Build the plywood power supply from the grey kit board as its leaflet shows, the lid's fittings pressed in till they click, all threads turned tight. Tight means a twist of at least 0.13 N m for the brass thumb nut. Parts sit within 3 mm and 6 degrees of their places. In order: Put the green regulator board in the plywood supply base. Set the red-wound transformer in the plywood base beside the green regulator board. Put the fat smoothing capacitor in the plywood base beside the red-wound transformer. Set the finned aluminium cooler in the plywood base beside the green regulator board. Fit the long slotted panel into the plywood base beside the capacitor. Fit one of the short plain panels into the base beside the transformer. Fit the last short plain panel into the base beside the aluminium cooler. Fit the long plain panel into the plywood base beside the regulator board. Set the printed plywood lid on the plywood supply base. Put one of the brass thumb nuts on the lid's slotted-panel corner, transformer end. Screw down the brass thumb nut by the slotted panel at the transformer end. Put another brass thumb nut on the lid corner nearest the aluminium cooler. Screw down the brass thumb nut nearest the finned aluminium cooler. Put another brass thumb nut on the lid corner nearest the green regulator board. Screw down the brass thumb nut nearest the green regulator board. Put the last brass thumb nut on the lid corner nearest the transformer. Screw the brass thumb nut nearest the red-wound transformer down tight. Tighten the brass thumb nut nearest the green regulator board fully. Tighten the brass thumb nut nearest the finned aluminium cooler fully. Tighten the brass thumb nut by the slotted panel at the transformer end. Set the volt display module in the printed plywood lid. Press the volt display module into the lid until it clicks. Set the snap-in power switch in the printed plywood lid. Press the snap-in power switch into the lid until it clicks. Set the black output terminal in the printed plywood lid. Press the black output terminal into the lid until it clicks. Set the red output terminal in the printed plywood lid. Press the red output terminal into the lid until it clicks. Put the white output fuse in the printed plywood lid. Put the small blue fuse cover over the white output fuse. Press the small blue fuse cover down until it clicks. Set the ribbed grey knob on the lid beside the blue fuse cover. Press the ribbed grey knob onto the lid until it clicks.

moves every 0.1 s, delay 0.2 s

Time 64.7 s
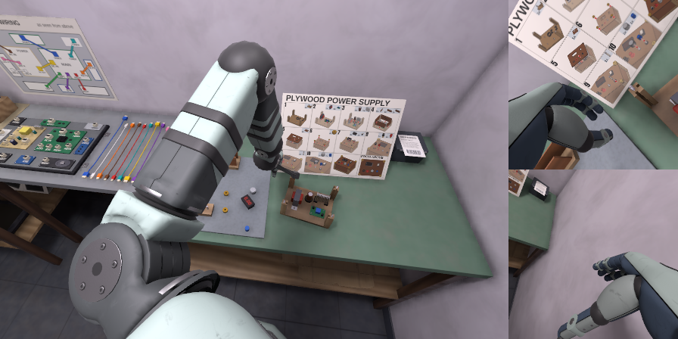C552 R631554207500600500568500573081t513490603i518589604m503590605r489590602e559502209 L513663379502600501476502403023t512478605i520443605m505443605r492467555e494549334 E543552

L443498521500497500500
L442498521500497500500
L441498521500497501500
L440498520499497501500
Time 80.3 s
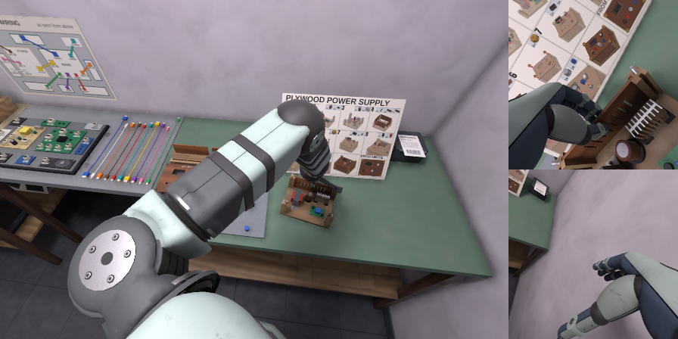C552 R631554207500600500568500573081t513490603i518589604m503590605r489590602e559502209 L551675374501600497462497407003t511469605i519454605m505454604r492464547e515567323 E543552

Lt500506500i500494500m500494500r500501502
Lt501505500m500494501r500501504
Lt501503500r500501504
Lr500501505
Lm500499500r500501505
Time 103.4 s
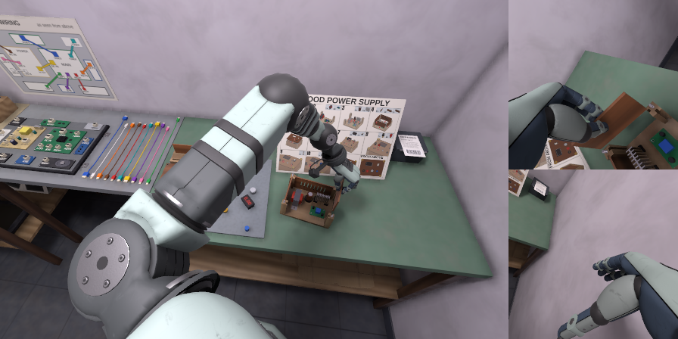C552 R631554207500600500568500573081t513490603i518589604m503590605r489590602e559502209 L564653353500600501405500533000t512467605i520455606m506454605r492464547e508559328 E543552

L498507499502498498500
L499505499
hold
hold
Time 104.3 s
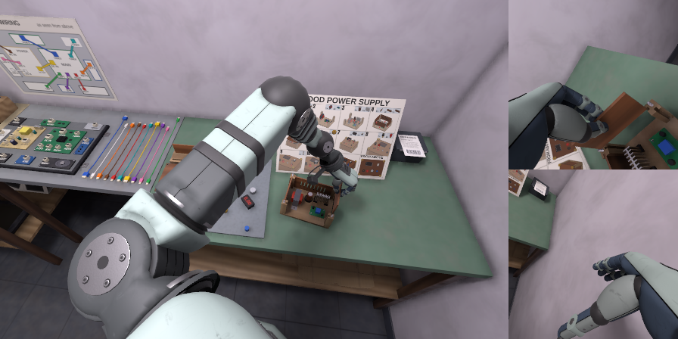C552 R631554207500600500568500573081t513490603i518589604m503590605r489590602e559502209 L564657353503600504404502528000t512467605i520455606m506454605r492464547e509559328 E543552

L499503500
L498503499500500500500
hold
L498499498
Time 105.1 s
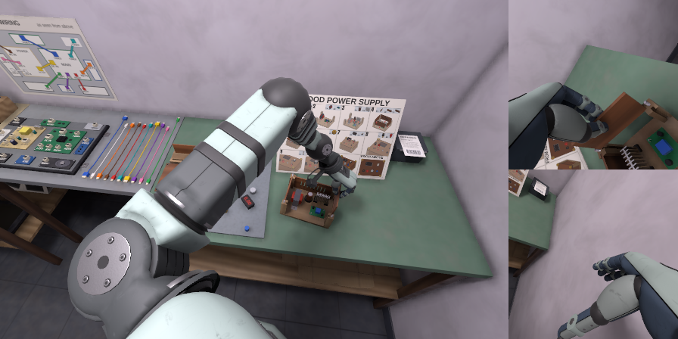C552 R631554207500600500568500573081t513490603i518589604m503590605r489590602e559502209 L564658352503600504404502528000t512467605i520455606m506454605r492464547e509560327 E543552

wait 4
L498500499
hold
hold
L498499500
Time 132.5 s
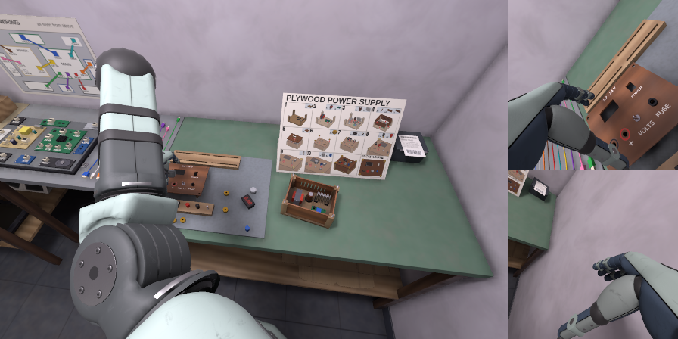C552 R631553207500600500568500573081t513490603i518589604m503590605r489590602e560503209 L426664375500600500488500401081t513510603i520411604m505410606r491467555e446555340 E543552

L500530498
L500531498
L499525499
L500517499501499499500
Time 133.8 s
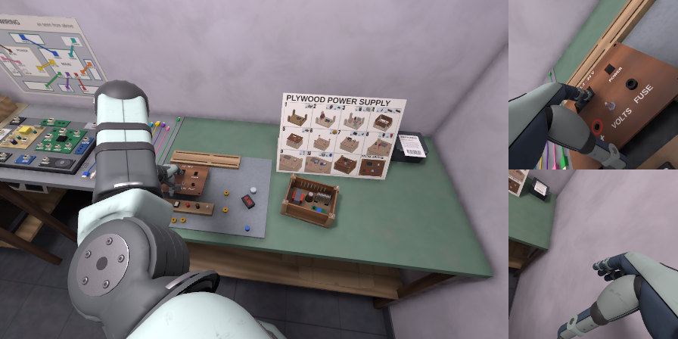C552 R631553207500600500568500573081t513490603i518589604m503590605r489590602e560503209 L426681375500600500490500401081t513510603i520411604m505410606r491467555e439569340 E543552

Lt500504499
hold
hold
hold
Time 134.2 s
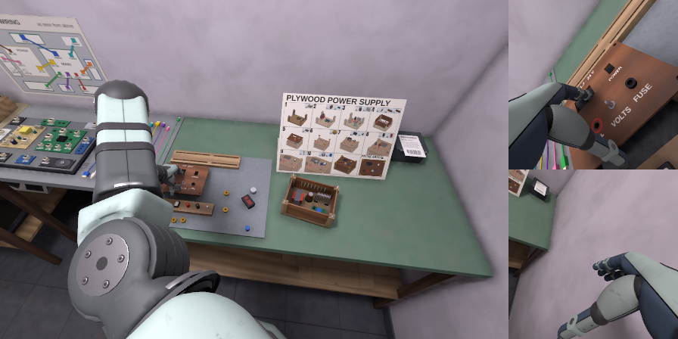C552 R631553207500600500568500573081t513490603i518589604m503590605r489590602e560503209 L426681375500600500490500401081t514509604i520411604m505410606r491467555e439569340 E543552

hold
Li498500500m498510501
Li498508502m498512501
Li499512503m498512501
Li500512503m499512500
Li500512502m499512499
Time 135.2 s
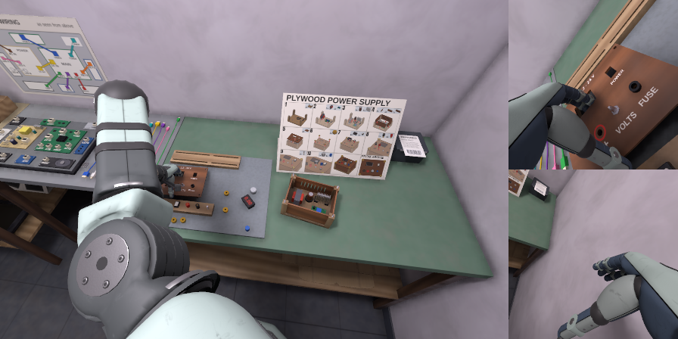C552 R631553207500600500568500573081t513490603i518589604m503590605r489590602e560503209 L426681375500600500490500401077t514515602i518425608m502427606r491467555e439569340 E543552

Li500512500m502511498
hold
hold
L500498498i498505499m500503500
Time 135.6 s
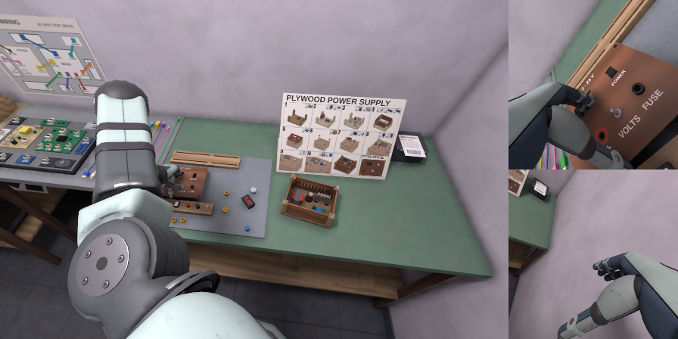C552 R631553207500600500568500573081t513490603i518589604m503590605r489590602e560503209 L426681375500600500490500401073t515518600i519431608m504434605r491467555e439569340 E543552

L500498498m500503500
L500496499t500496502m500503500
L499494499t500498501
L499492499501500500500t500498501i499501500
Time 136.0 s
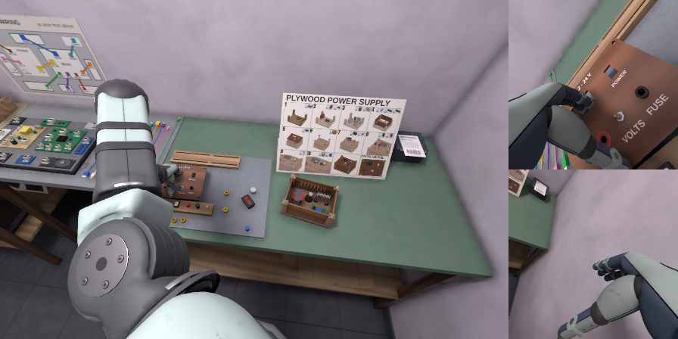C552 R631553207500600500568500573081t513490603i518589604m503590605r489590602e560503209 L426681375500600499490500401062t514514602i518437607m504441604r491467555e439569340 E543552

L500492499i499501500m500502500
hold
hold
hold
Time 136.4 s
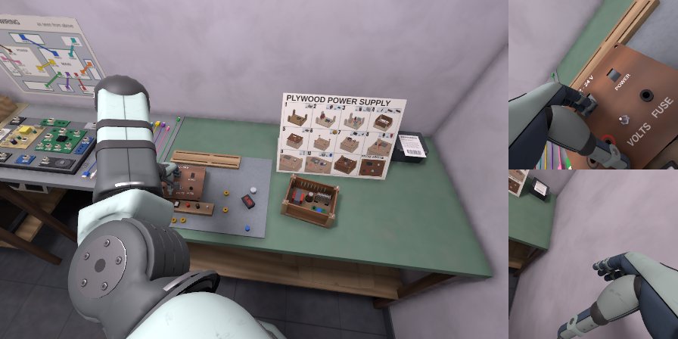C552 R631553207500600500568500573081t513490603i518589604m503590605r489590602e560503209 L426678375500600500490500401057t514511603i516438607m504443604r491467555e440567340 E543552

hold
Lt499508497
Lt498511495
hold
hold
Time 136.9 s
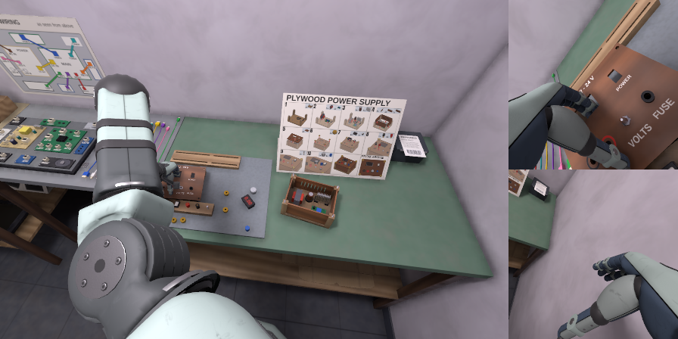C552 R631553207500600500568500573081t513490603i518589604m503590605r489590602e560503209 L426678375500600500490500401057t514511603i516439607m504444605r491467555e440566340 E543552

hold
hold
hold
hold
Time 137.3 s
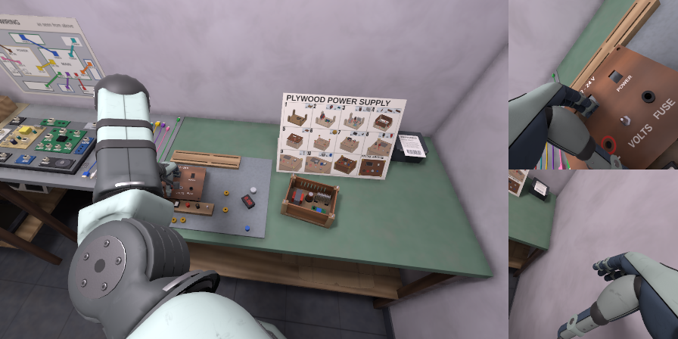C552 R631553207500600500568500573081t513490603i518589604m503590605r489590602e560502209 L426678375500600500490500401067t512521599i516439607m504444605r491467555e440566340 E543552

L500500499
L500501500
L500502501
L501503502
L501503503
L501502503
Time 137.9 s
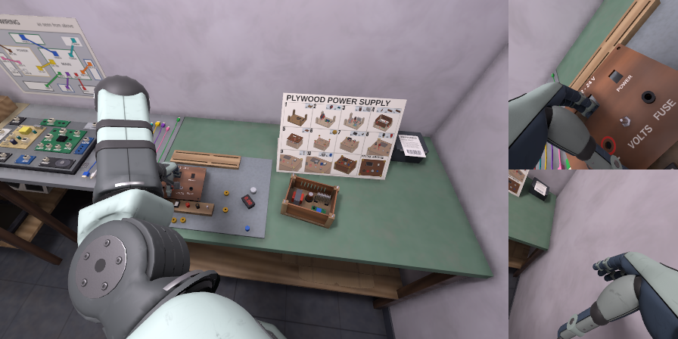C552 R631553207500600500568500573081t513490603i518589604m503590605r489590602e560503209 L426679376500600500490500401067t512521599i516439607m504444605r491467555e440567340 E543552

L501501504
L500500505
L500500504
L500500502
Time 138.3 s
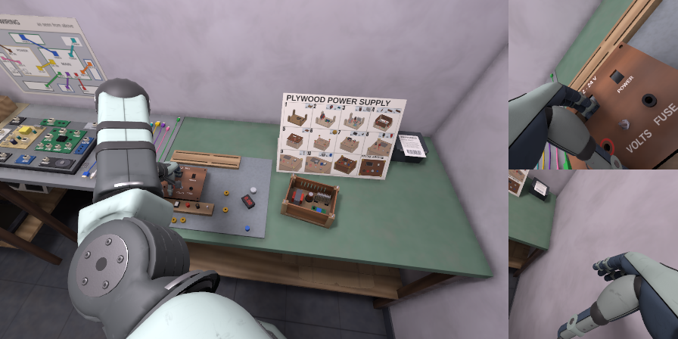C552 R631553207500600500568500573081t513490603i518589604m503590605r489590602e560503209 L426680377500600500490500401067t512521599i516439607m504444605r491467555e439569340 E543552

hold
Lt500498502
Lt500496503
L501499499
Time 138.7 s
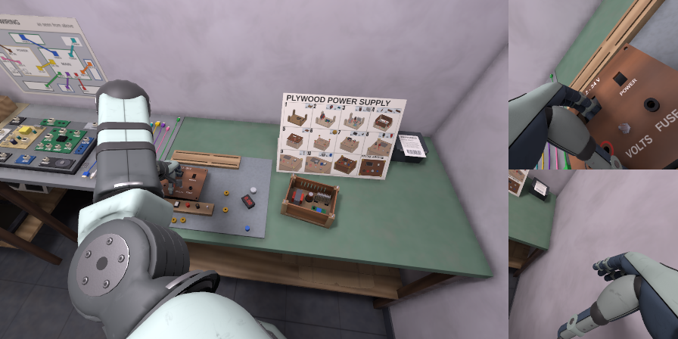C552 R631553207500600500568500573081t513490603i518589604m503590605r489590602e560503209 L426681379500600500490500401067t512521598i516439607m504444605r491467555e439569340 E543552

hold
L500500500
L500499501501499500500
L500499503501498500500
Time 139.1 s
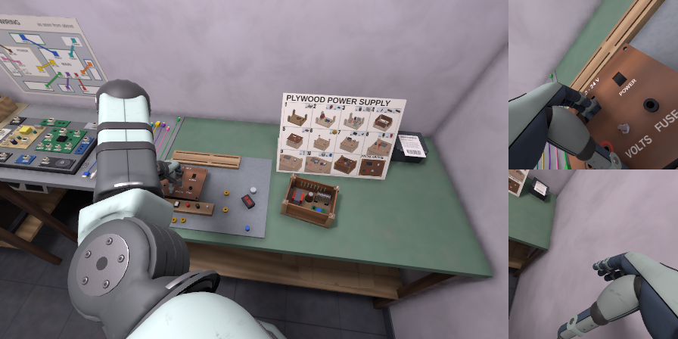C552 R631553207500600500568500573081t513490603i518589604m503590605r489590602e560503209 L427681379500600500490500401065t511519600i516439607m504444605r491467555e439569340 E543552

L501499504501498500500
L501500503500498500500
L501500502
hold
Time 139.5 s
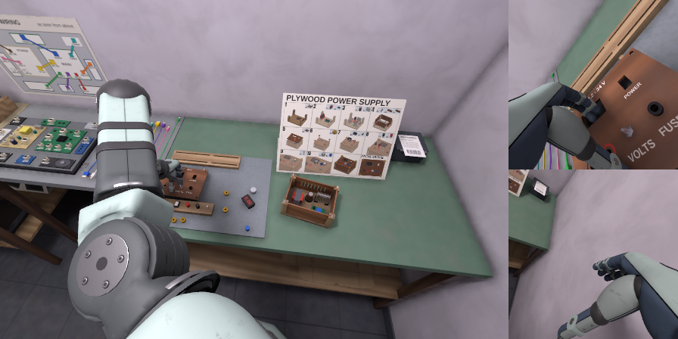C552 R631553207500600500568500573081t513490603i518589604m503590605r489590602e560503209 L427680380500600500492500400065t511519600i516439607m504445604r491467555e440569340 E543552

hold
L500496499500500500500
L500492499
L500491499
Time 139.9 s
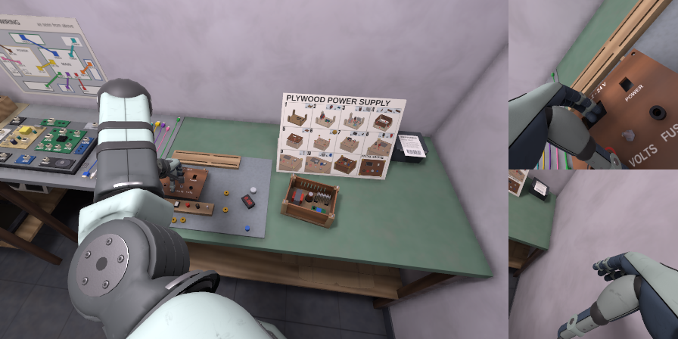C552 R631553207500600500568500573081t513490603i518589604m503590605r489590602e560503209 L427680381500600500493500400065t511519600i516439607m504445604r491467555e440569340 E543552

L499491498
hold
L500497499
hold
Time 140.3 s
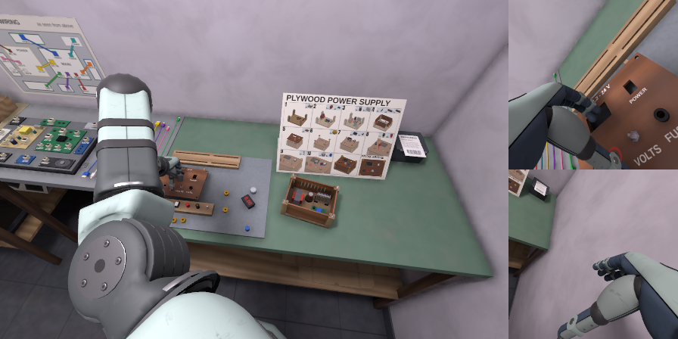C552 R631553207500600500568500573081t513490603i518589604m503590605r489590602e560503209 L427677381500600500493500400063t512517600i516439607m504445604r491467555e441566340 E543552

hold
Lt501478504i503492499m501482501
Lt501481504i504485498
Lt501488503i503483499m501478501
Lt500502500i501486499m501484499
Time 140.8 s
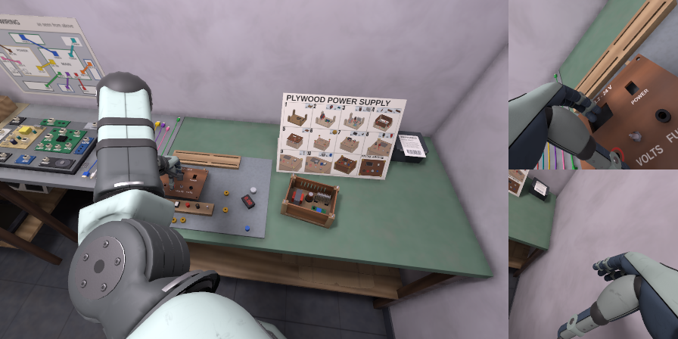C552 R631553207500600500568500573081t513490603i518589604m503590605r489590602e560502209 L427677381500600500493500400062t512514602i517438607m504442605r491467555e441566340 E543552

Lt500507500i501487499m500485500
Lt500508499i500490499m500489500
Lt500506499i500493499m500493500
Li500497499
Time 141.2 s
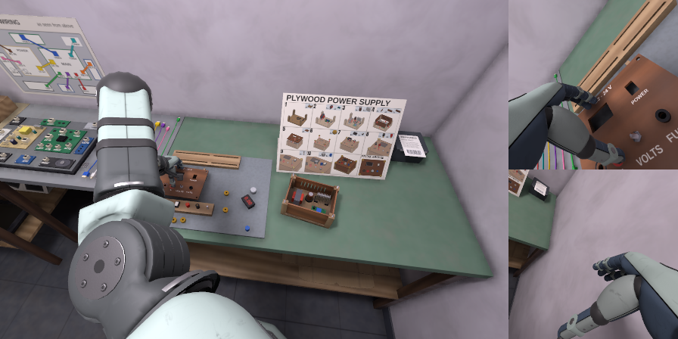C552 R631553207500600500568500573081t513490603i518589604m503590605r489590602e560503209 L427677381500600500493500400074t512504604i520418606m505417605r491467555e441566340 E543552

hold
L500499497
L499499494500501500500
L498499489500503500500
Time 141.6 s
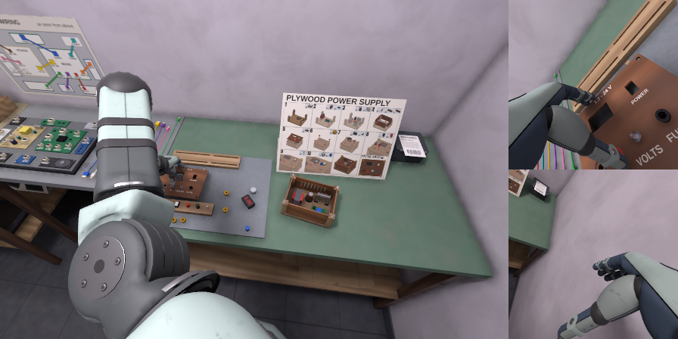C552 R631553207500600500568500573081t513490603i518589604m503590605r489590602e560502209 L427677381500600500493500400081t512510603i520413605m505410605r491467555e441566340 E543552

L496500483501505500500
L496501481501505500500
L496503482500504500500
L497505487500503500500
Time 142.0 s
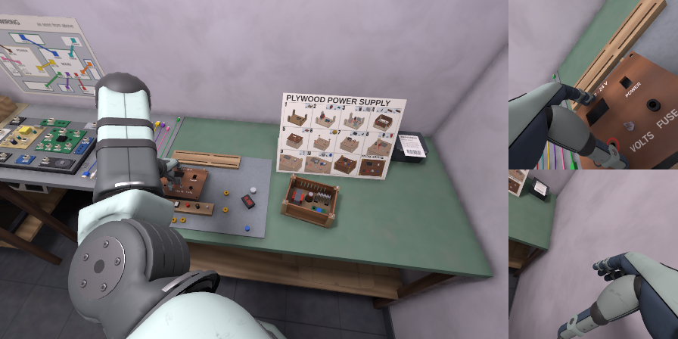C552 R631553207500600500568500573081t513490603i518589604m503590605r489590602e560502209 L426677377500600500489500401081t512510603i520415605m505410605r491467555e440566340 E543552

L499508493
L500507498
L500505499
L500503499i500496499
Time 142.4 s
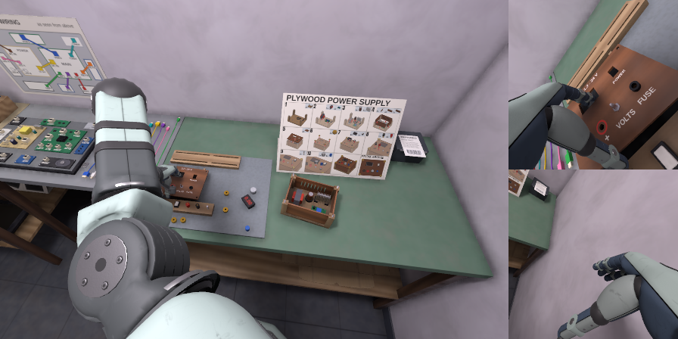C552 R631553207500600500568500573081t513490603i518589604m503590605r489590602e560503209 L425680372500600500484500401081t512510603i520414605m505410605r491467555e438568340 E543552

Li500495498
hold
Li500498499
hold
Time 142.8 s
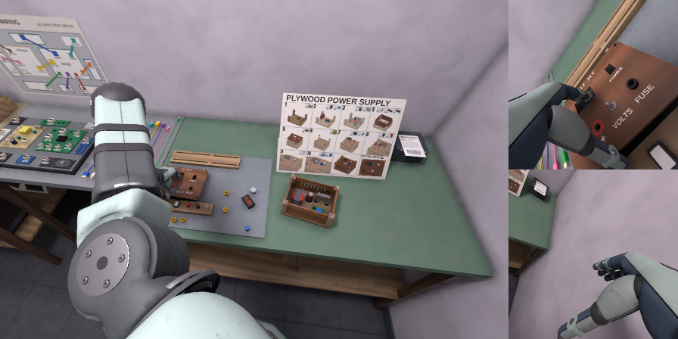C552 R631553207500600500568500573081t513490603i518589604m503590605r489590602e560503209 L425681372500600500485500401081t512510603i520412605m505410605r491467555e437570339 E543552

Lt502492501
Lt502490502
Lt502489501
Lt503486500
Lt503485500
Lt503480499
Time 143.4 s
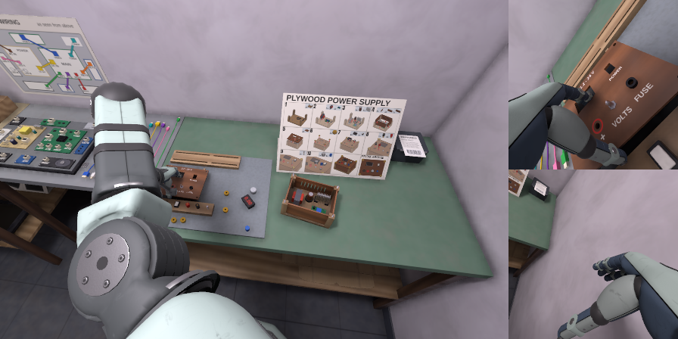C552 R631553207500600500568500573081t513490603i518589604m503590605r489590602e560503209 L425681372500600500485500401080t514504604i519412605m505410605r491467555e437570339 E543552

Lt503476498
Lt503475498
Lt502479499
hold
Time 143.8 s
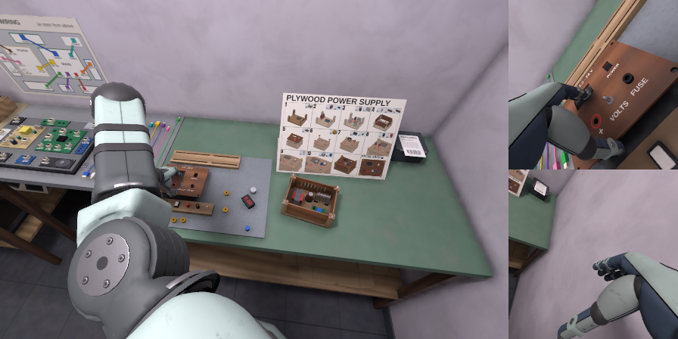C552 R631553207500600500568500573081t513490603i518589604m503590605r489590602e560503209 L425681372500600500485500401076t516496604i520406602m505408605r491467555e437570339 E543552

hold
hold
Lt498499499i498505502m498507500
Li498504502m498512502
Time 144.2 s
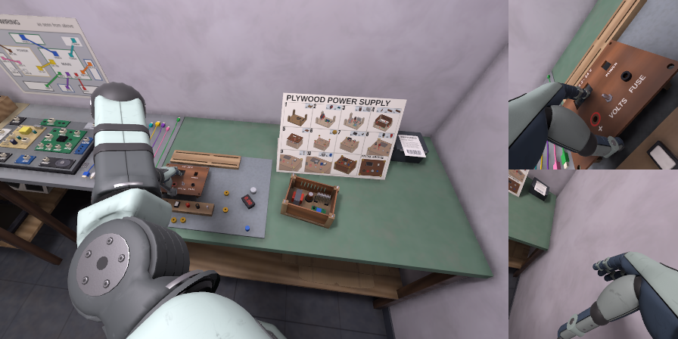C552 R631553207500600500568500573081t513490603i518589604m503590605r489590602e560503209 L425681372500600500485500401076t518494605i520405602m505406605r491467555e437570339 E543552

Lt498497499i499504502
Lt499492499i500503501
Lt499490500i500504502m500507501
Lt498490501
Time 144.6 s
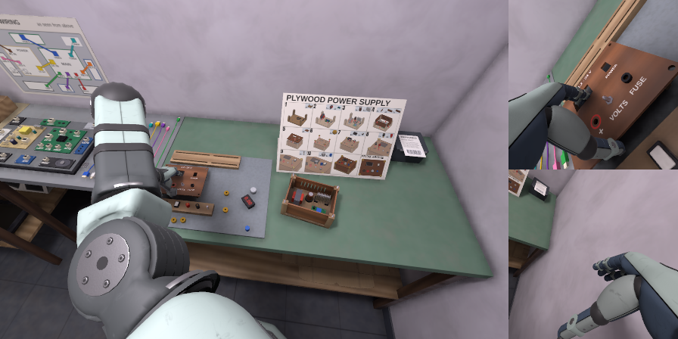C552 R631553207500600500568500573081t513490603i518589604m503590605r489590602e560503209 L425681372500600500485500401076t517497604i518406602m503410605r491467555e437570339 E543552

Lt498489501
hold
hold
hold
L500497499
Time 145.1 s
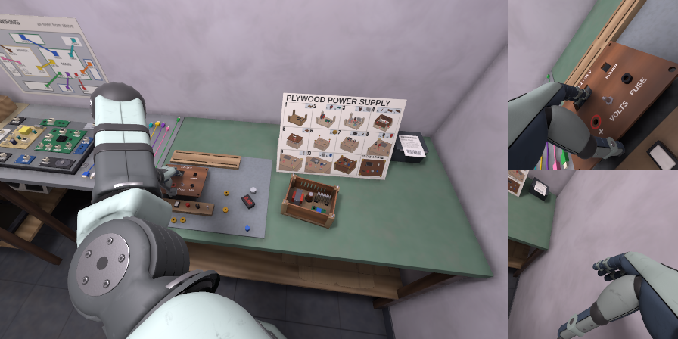C552 R631553207500600500568500573081t513490603i518589604m503590605r489590602e560503209 L425681372500600500485500401076t516497605i518407603m503410605r491467555e437570339 E543552

L500496499
L500494499
L500493498
L500492498
L500492499
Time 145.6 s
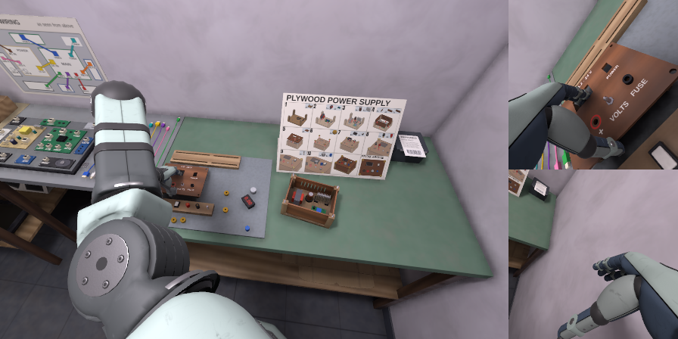C552 R631553207500600500568500573081t513490603i518589604m503590605r489590602e560503209 L425680372500600500484500401076t516497605i518407603m503410605r491467555e438569339 E543552

hold
hold
hold
L500503499
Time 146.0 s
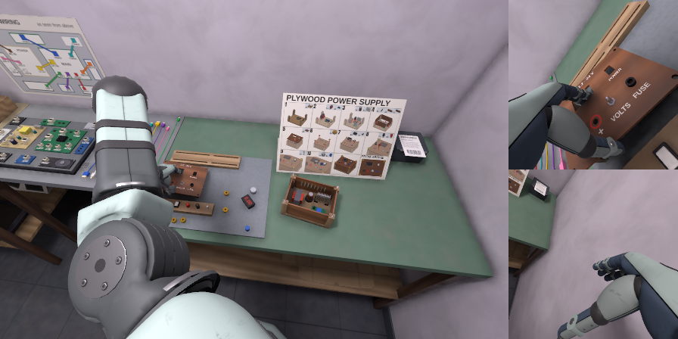C552 R631553207500600500568500573081t513490603i518589604m503590605r489590602e560503209 L425678372500600500485500401076t516497605i518407603m503410605r491467555e439567340 E543552

L500506499
L500508498
L499507498
L499504499
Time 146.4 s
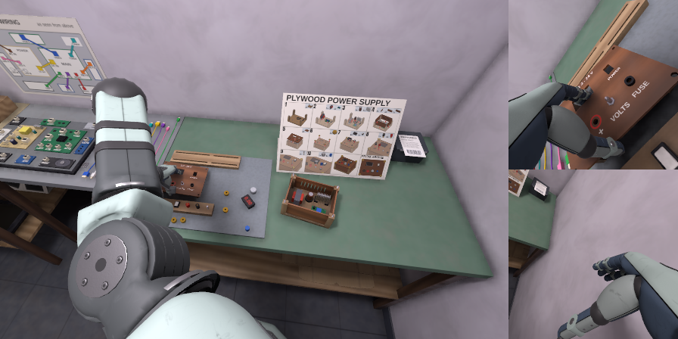C552 R631553207500600500568500573081t513490603i518589604m503590605r489590602e560503209 L425679372500600500485500401076t516497605i518407603m503410605r491467555e438568340 E543552

hold
hold
hold
hold
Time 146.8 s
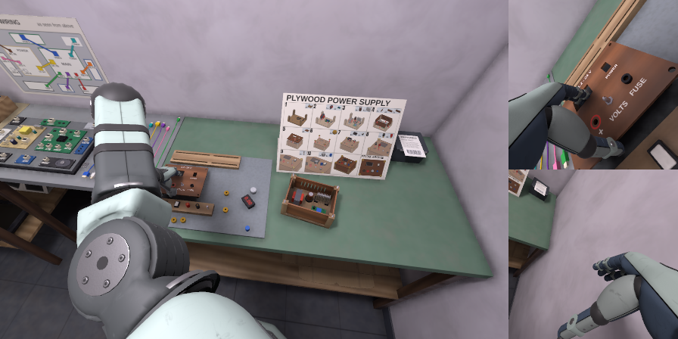C552 R631553207500600500568500573081t513490603i518589604m503590605r489590602e560503209 L425682372500600500485500401076t516497605i518407603m503410605r491467555e437570339 E543552

Lt499496500i500506502m500506500
Li500504501m500511501
hold
Lt500492501
Lt500488501i500502501
Lt501485501i500502501
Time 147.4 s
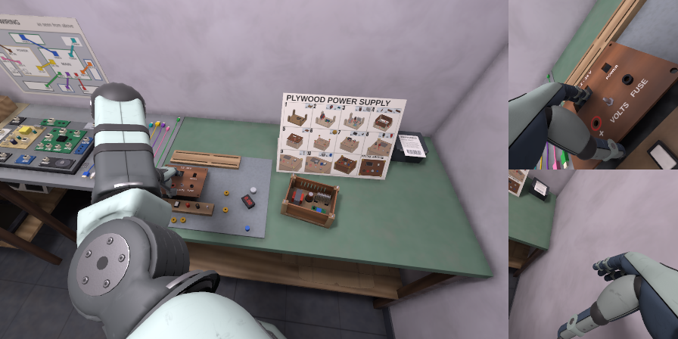C552 R631553207500600500568500573081t513490603i518589604m503590605r489590602e560503209 L425682372500600500485500401076t515500605i518410603m503413606r491467555e437570339 E543552

Lt501482501i500503501
hold
hold
Lt499493499i500508502
Lt499492499
